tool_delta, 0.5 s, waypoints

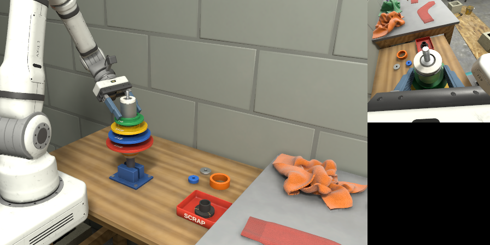R -166 405 1050, 57 61 -55, -70 0 -72, 66. Camera 643, 1 38 92, 100 -2 0

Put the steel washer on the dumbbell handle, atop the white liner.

R498500501500500500524
